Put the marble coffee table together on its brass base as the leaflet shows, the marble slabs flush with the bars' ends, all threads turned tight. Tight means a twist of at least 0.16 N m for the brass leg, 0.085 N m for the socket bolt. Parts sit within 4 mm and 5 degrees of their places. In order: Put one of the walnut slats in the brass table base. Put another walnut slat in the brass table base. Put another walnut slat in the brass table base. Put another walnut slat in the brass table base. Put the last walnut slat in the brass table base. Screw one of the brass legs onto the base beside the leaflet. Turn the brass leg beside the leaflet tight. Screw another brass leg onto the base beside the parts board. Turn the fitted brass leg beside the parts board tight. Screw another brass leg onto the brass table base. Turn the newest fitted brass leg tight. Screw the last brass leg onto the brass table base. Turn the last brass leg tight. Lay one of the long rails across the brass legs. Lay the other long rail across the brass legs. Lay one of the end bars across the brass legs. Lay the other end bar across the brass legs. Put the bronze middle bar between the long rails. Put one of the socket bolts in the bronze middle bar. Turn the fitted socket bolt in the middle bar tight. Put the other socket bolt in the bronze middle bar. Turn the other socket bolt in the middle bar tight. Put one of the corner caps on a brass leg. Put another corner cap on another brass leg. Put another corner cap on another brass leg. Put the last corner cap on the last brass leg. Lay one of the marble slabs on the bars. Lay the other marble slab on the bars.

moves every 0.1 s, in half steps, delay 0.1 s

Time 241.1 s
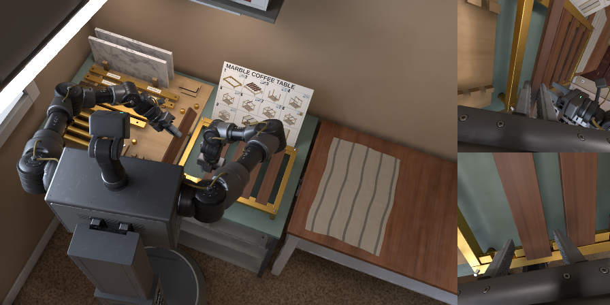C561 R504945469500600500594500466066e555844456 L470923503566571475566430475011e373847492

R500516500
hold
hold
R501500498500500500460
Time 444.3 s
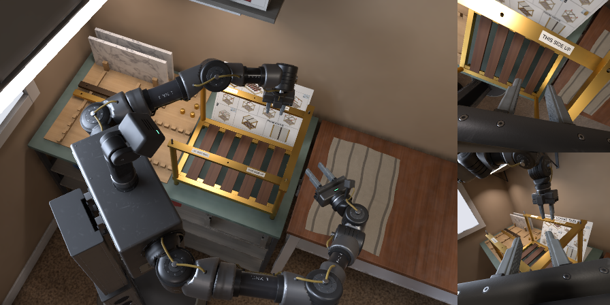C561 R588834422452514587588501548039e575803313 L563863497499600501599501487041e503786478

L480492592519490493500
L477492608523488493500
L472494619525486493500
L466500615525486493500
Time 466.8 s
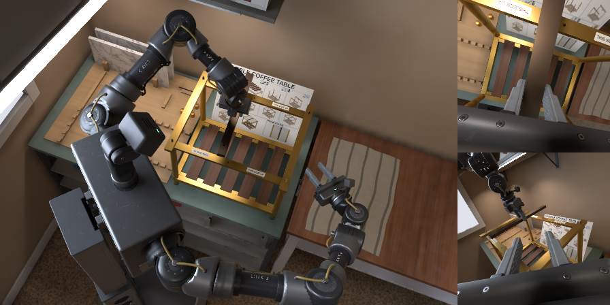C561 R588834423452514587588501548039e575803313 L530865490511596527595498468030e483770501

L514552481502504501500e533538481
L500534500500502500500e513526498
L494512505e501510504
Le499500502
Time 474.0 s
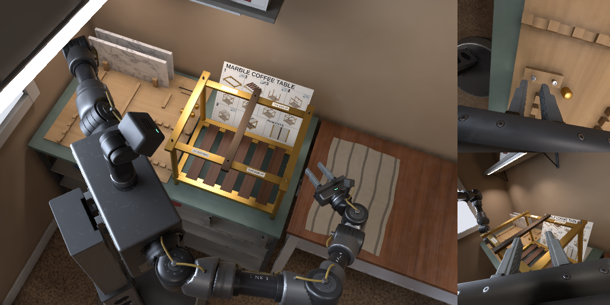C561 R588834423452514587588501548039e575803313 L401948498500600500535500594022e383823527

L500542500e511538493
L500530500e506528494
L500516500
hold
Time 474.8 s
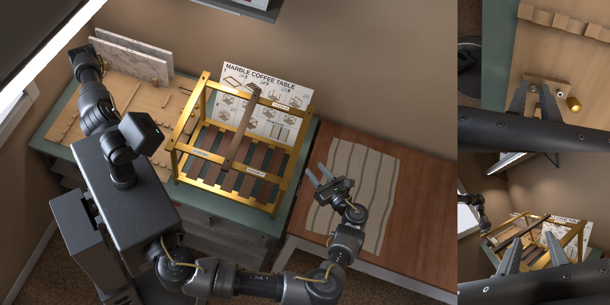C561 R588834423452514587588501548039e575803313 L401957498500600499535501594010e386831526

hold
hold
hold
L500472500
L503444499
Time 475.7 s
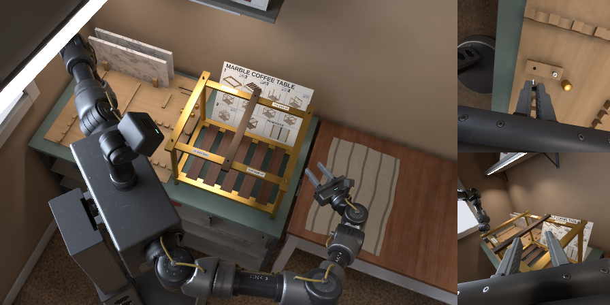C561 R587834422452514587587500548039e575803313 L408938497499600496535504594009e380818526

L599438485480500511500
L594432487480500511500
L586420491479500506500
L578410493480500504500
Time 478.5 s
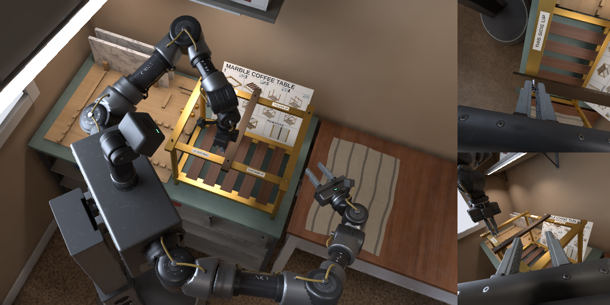C561 R588834423452514587588501548039e575803313 L516860450499600497535503593009e482771503

L514532490e525522479
hold
hold
hold
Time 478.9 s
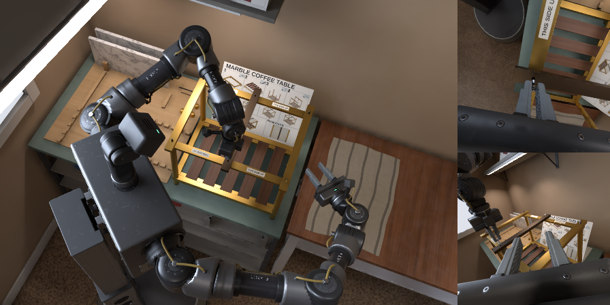C561 R588834423452514587588501548039e575803313 L519865448500600500535500594009e489773496

hold
hold
hold
L502500501
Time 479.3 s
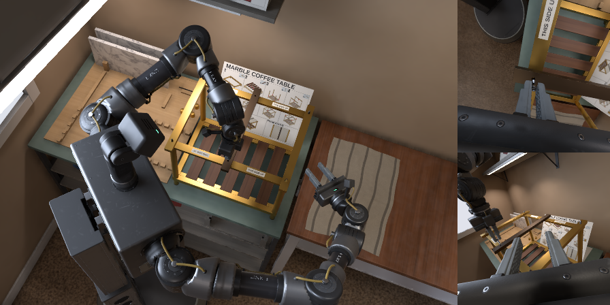C561 R588834422452514587588501548039e575803313 L519865447500600500535500594009e489773496

hold
hold
hold
hold
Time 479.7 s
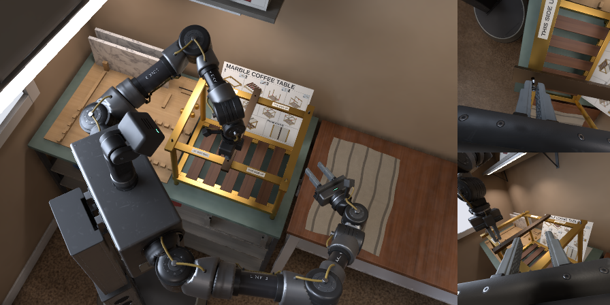C561 R588834423452514587588501548039e575803313 L520865448500600499535501594009e489773496

L499506497
L497512497
L497516497
L498516499
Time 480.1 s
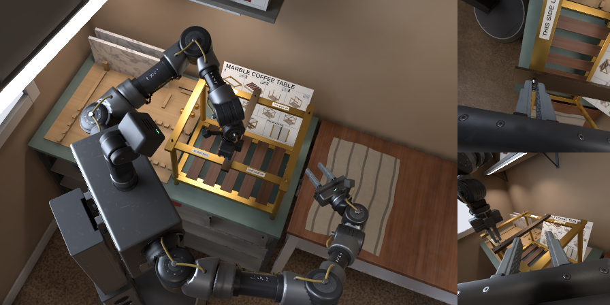C561 R588834423452514587588501548039e575803313 L519866447500600499535500594009e489774496

L500512500
hold
hold
hold
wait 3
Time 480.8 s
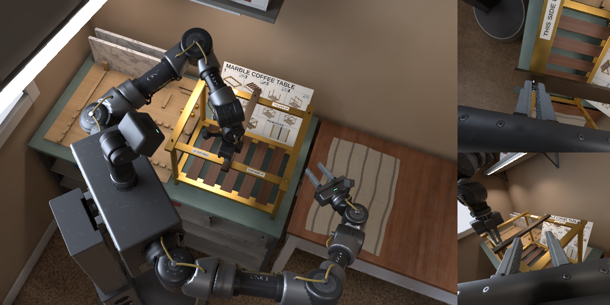C561 R588834423452514587588501548039e575803313 L519868447500600499535501594009e490776496

L497498501
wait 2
L500500500
hold
L500506500
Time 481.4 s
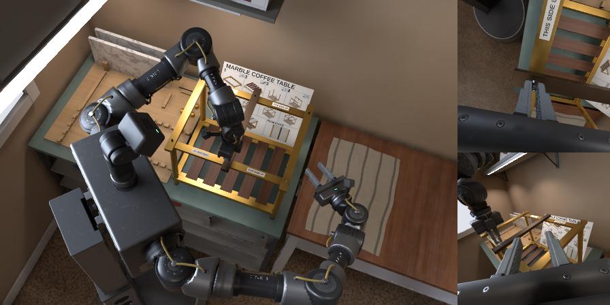C561 R588834423452514587588501548039e575803313 L519868447500600499535501594009e490776496

L501514503
L501520503
L501520503
L500516500
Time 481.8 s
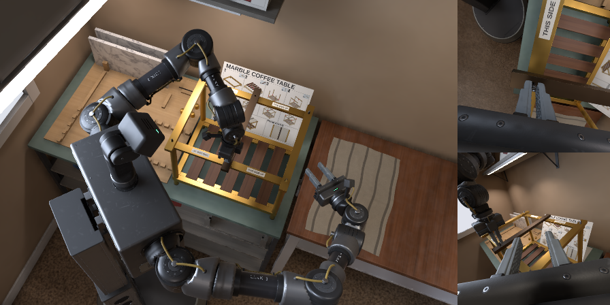C561 R588834423452514587588501548039e575803313 L519871448500600499535501594009e491779496

hold
hold
hold
L500504500500546500500
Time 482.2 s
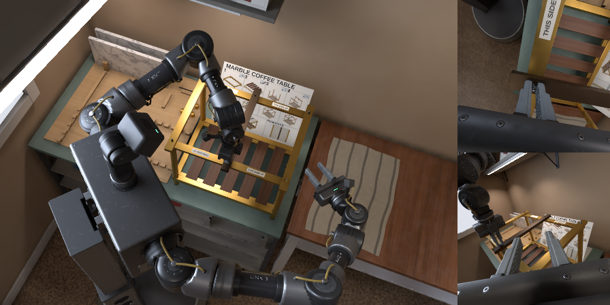C561 R587834423452514587588501548039e575803313 L519872448500600500535500594009e491779496

L500504500500592500500e499488497
L500504500501616498500
L500504500501618498500
L500504500500620500500
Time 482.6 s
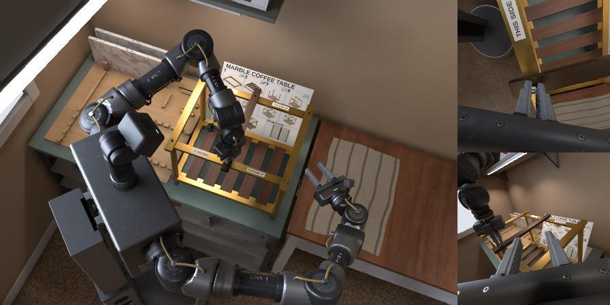C561 R587834423452514587587501548039e575803313 L519872448501600499582500557009e491777496

L500504500500620500500e500486492
L500504500500620500500
L498504499501620498500
L498504499500620500500e499486496
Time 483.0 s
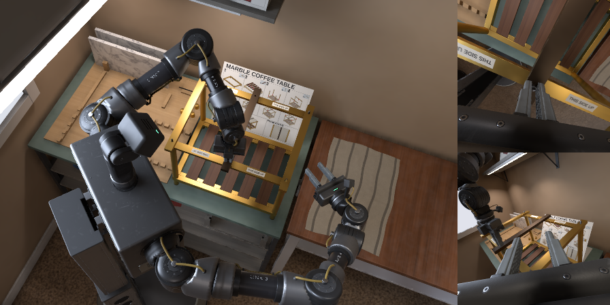C561 R587834422452514587587501548039e575803313 L519872448500600499597500478009e490775494

L498504499500620500500
L498504499500620500500
L498504499500620500500e500486494
L498504499500620500500
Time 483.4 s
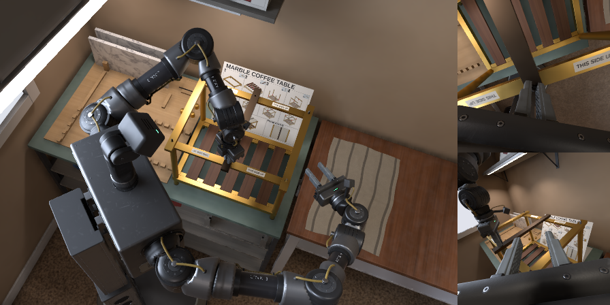C561 R588834423452514587588501548039e575803313 L519872448500600499540499408009e490771493

L498504499500620500500
L498504499500620500500e500486492
L498504499500620500500
L497504501500620500500
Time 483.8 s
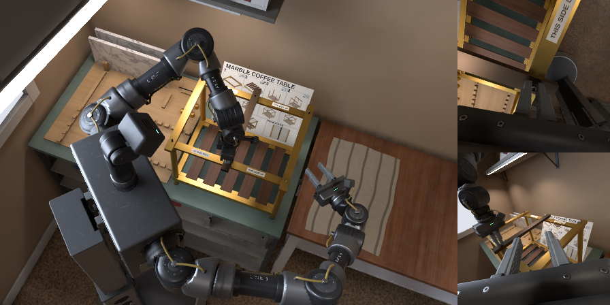C561 R588834423452514587588501548039e575803313 L519872447500600499469499405009e491769491

L497504501500620500500e501486490
L497504501500620500500
L497504501500620500500
L497504501500620500500e502488486
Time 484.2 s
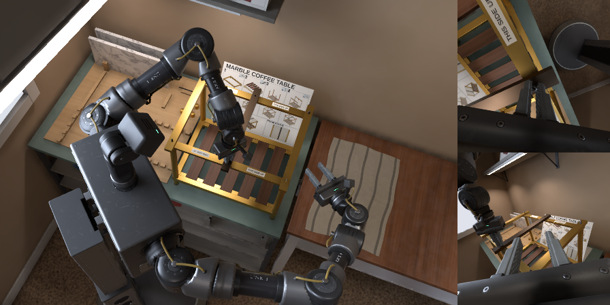C561 R588834422452514587588501548039e575802313 L519872447500600500409500459009e491766489

L499504502500620500500
L499504502500620500500
L499504502500620500500e500488485
L499504502500620500500
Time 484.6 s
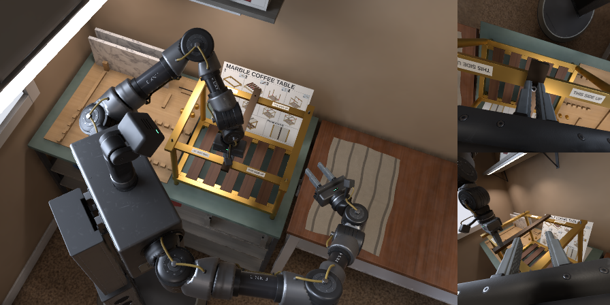C561 R588834422452514587587501548039e575803313 L519872447500600500413500549009e491762486

L499504502500612500500
L499504502500574500500
hold
hold
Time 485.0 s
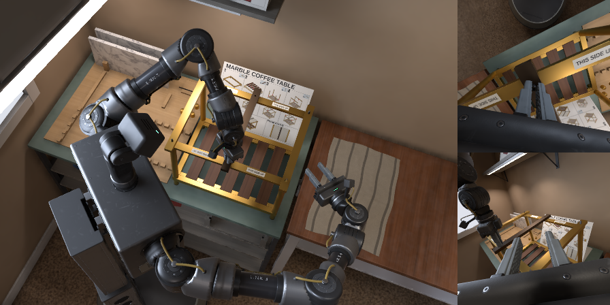C561 R588834422452514587588501548039e575803313 L519872447500600500449500586009e490761485

hold
L499504502500500500512
hold
hold
L500502500
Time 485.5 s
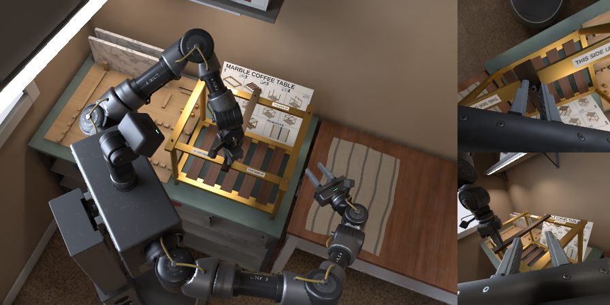C561 R588834422452514587588501548039e575803313 L519873448500600500450500586021e490761484

L500486500
L498462499
L483446514501488503500e469454507
L458446539500464506500e450456533
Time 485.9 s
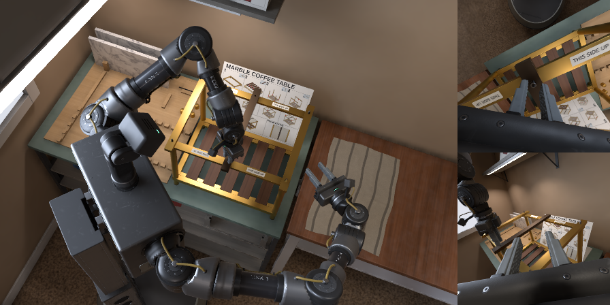C561 R588834423452514587587501548039e575803313 L519868448500600500449500586021e489759485

L434458563498442512500e434468559
L422472576498430514500e425496586
L416482581498426514500e419514594
L416486581498424514500e410526600
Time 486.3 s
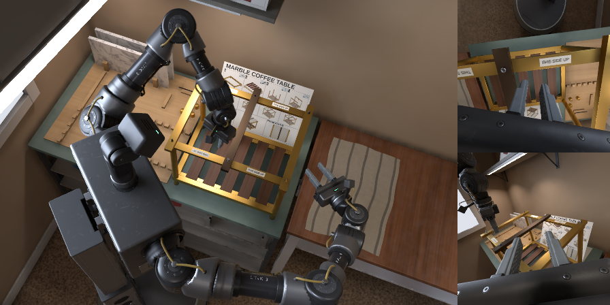C561 R588834422452514587588501548039e575803313 L506860460493600497419496559021e477753495

L418488577498424514500e404530594
L418490575500424515500e401532584
L416496575500422515500e391542581
L416502576500420513500e386544569
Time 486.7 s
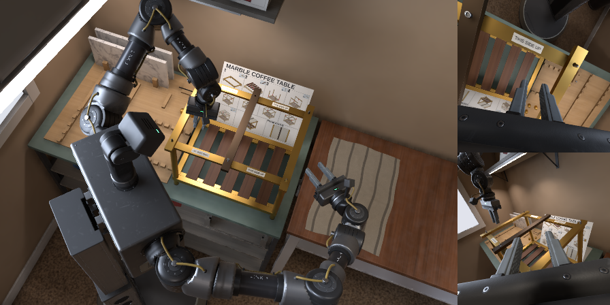C561 R588834422452514587588501548039e575803313 L488858478487599489401487503021e452761518

R490504505497496495480 L416510575500418513500
R471510512494490486500 L417520573502418513500
R451516516491482476500 L417534564502420513500
R437522520485476468500 L422550557503420511500
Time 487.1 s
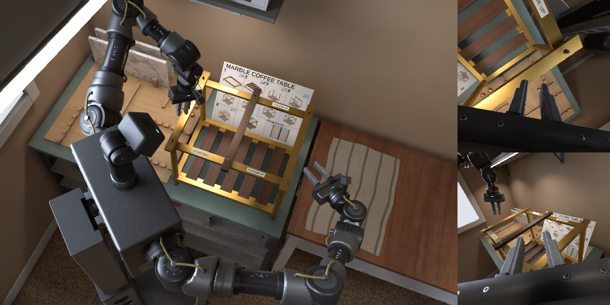C561 R583836424448521583584495554019e576798315 L471862493487597482417479448021e428770529

R428526524483470461500 L426566548505420510500e403582529
R425528525481470459500e492426558 L433578540507422511500e416580522
R425530525481470461500e490436558 L436588530510426509500e427580513
R428528524481470461500e487440563 L440592523510430509500e433578506
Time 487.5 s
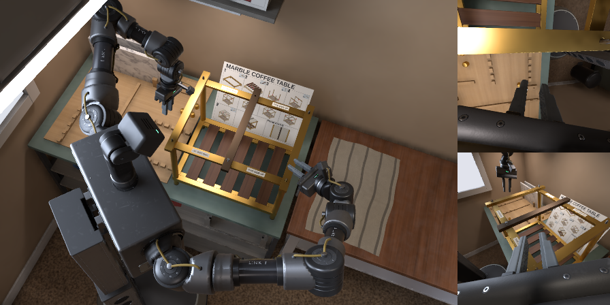C561 R570841429442542570570483569019e575787324 L458875501490597479453477415021e414783533

R430526522481468461500e483442570 L444592518510432509500e438576504
R430526522481468459500e479446573 L445594514510432507500e443570495
R430526522481470459500e476452578 L444596512512434508500e448564492
R430528522481470459500e485470548 L443598509512436508500e455560490
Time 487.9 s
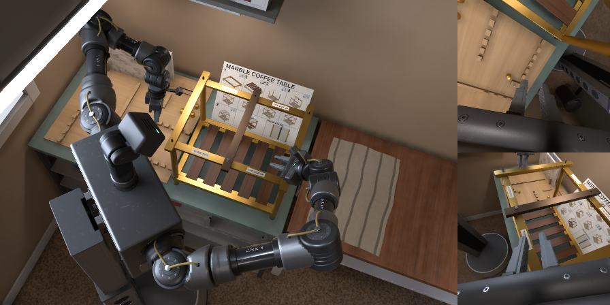C561 R556846434444566550548476585019e572776337 L447894504493598482500481402021e401798534

R432526523481470461500e454440595 L443596508513438506500e460550488
R434526524481468461500e434420611 L442594505513438506500e462542488
R436524524481468459500 L438592504513436504500
R434524524481470459500 L431588506513436504500
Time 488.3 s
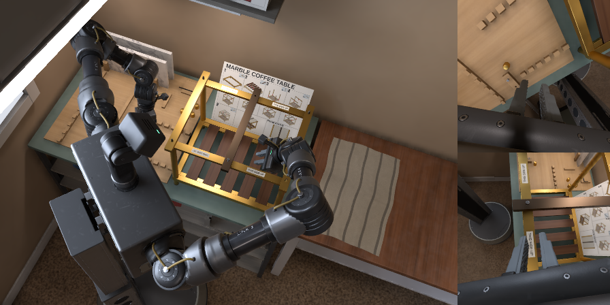C561 R540852439459587527518479596019e560761361 L434916506495599488549492413021e391810532

R436522524481470459500 L425584506512436502500
R437522522483470461500 L421576505511438499500
R437522522483470461500e406480601 L413570504511438499500
R436522524483470459500e408498595 L410564508511440497500e456512480
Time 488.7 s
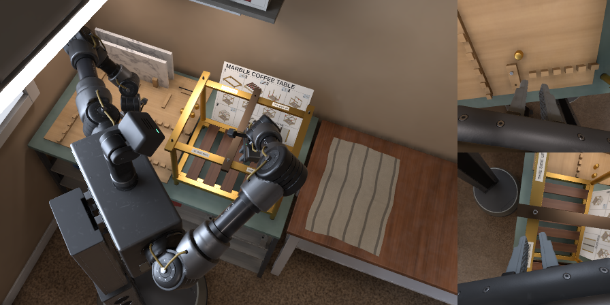C561 R527857444482598509492490599019e542754382 L417932507498600495582499442021e384814529

R445528523486474464500e424516583 L420560509509450497500e469516484
R464540516491484476500e456534562 L443556508507468498500e490522493
R483536507495492488500e482534536 L476540503503486497500
R498524499 L494520498
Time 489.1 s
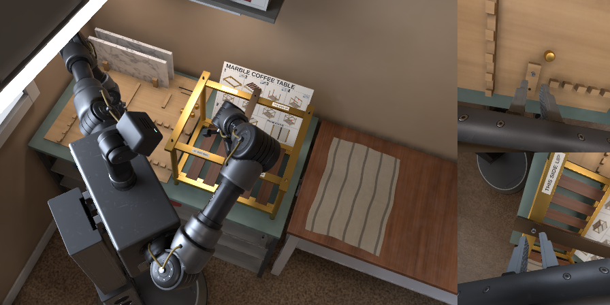C561 R519863448499600500479500598019e532757394 L405943509500600499593500464021e380817527

hold
R503500497500500500500 L501498498502500501500
hold
hold
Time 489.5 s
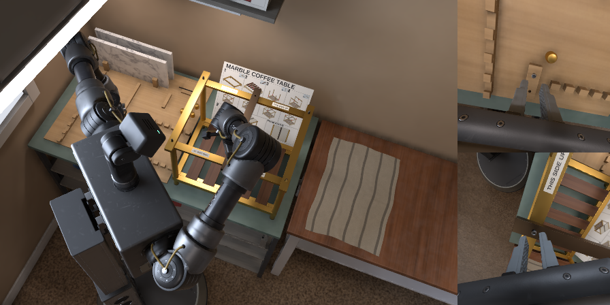C561 R519865447500600500478500598019e531760396 L405944509500600500594500465021e381818527

hold
hold
L505500497
R503500499
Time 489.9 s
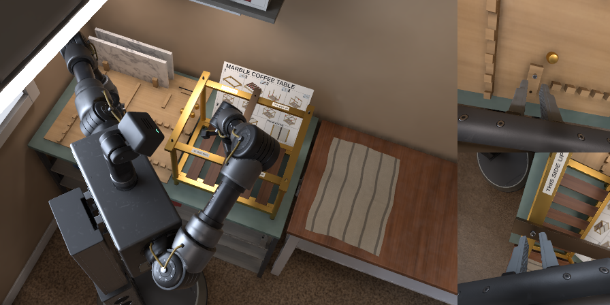C561 R519865448500600500478500598019e531759396 L405945509500600500594500465021e381818527

L503500499
hold
hold
hold
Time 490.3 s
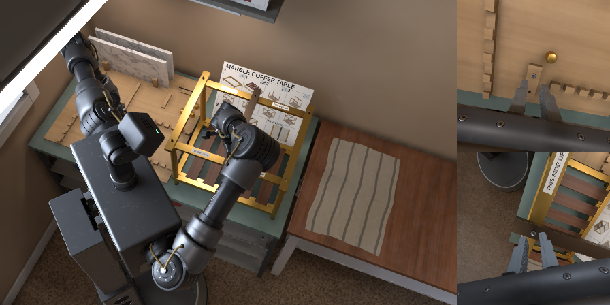C561 R519865448500600500478500598019e531760396 L405945509500600500594500465021e381819527

R501512496 L500514500
R501522496e515524505 L500530500
R501528498e519532506 L500544500
R502526501e517530505 L502548501499500502500
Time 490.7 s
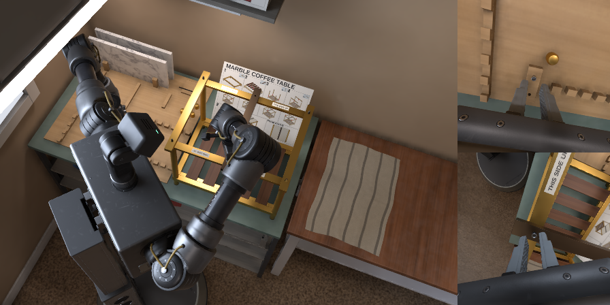C561 R519868447500600500478500598019e533762396 L405949509500600500594500465021e383821527

R500524500e513526504 L502544501
R501520498e511524504 L500530500
R499512497 L498514499
L499504497
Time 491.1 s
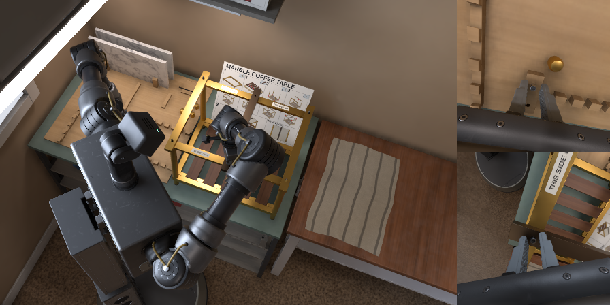C561 R519872448500600500478500598019e536767397 L406957509500600499594500465021e389828528

hold
R500500500500500500480 L500500500500500500479
hold
hold
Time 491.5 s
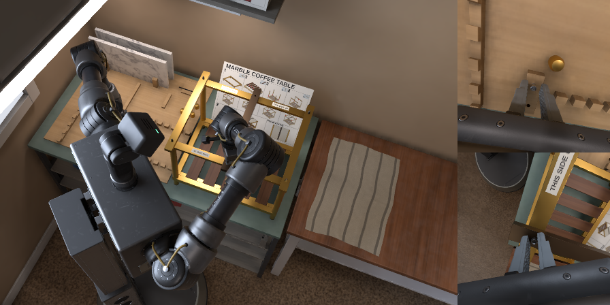C561 R519872448500600500478500598009e536768397 L406957509500600499594500465010e389828528

L500500500
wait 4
R501500498 L498500499
R499500497
hold
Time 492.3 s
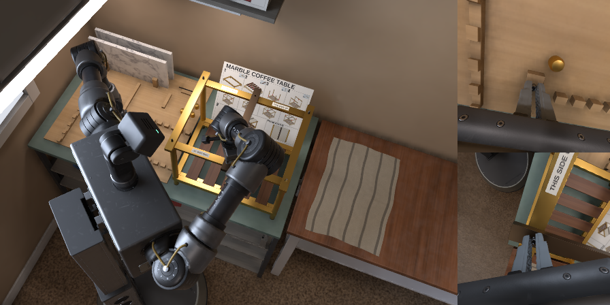C561 R519872448500600500478500598009e536768397 L405957509500600499594500465008e389828527

hold
R499500497500544500500 L500474500
R499500497500588500500 L502444501500498500500
R499500497499610502500 L516420501500492500500
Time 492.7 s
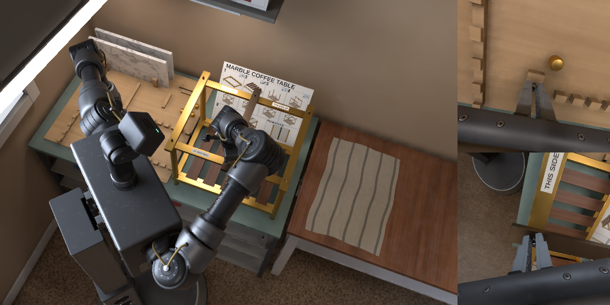C561 R519872448500600500497500600009e536769397 L405954509500600499594500465009e388827528

R499500497500612500500 L537412501499484502500
R499500497500612500500 L568428504497472503500
R499500497500614500500 L593448510496458505500
R499500497499614502500 L604454515494450505500
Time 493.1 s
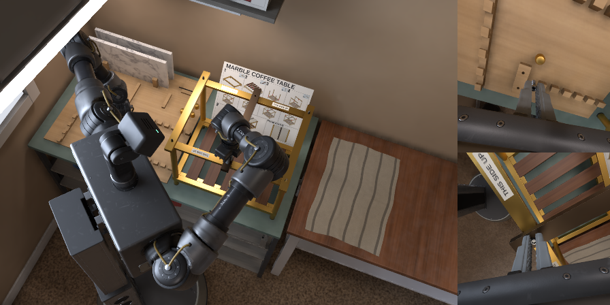C561 R519873448500600500576500565009e541776396 L417937510498600498599501483008e384817528

R499500497500612500500 L599444518494450505500
R499500497500612500500 L590428520496450501500
R499500497500612500500 L581418521496450499500
R499500497500612500500e504510499 L575414523494450498500
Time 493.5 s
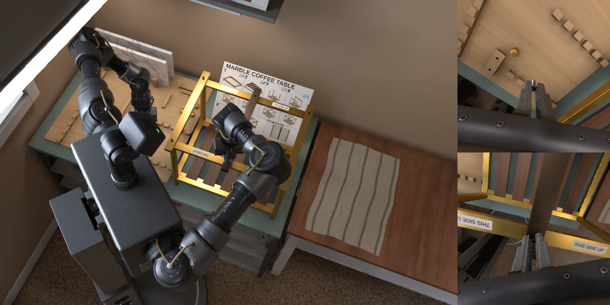C561 R519873448499600500600501502009e544780396 L434926514498600494599502515008e390817530

R499500497500612500500e500500500 L570410524494450498500
R499500497500614500500e500500500 L568406525495450496500
R499500497500614500500e500500500 L564404524495452496500
R499500497500612500500e500500500 L562402521495454496500
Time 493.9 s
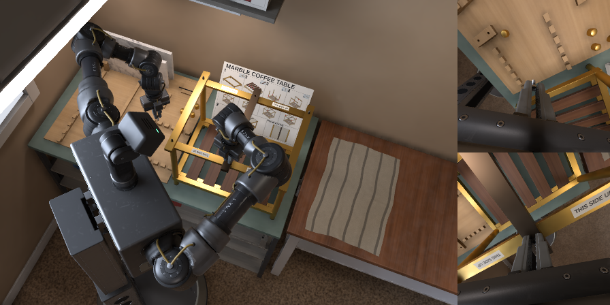C561 R519873448500600501564501424008e545782395 L449905520504599491586501551008e392810532

R497500497500612500500e497496501 L562400521495454496500
R499500497500614500500e500500500 L560400523494454498500
R498500499500614500500e495496503 L558400522494454498500e529468509
R498500499500612500500 L559400520496454499500e533458508
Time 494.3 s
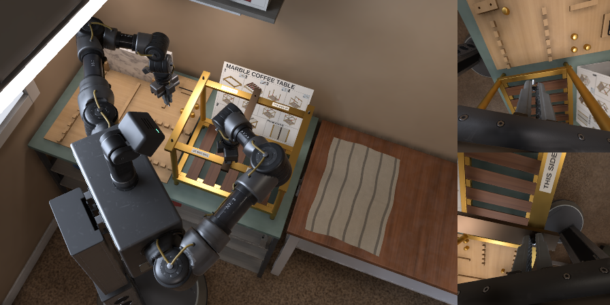C561 R520873448500600501500501400008e544782396 L460887524509599489568502573008e395806533

R498500499500612500500e497498501 L559400518496452499500e539448508
R498500499500612500500 L564404516496452501500e548438507
R498500499500614500500e497492501 L571408514497452501500e560430504
R498498499500612500500 L581422508499450504500e575426500
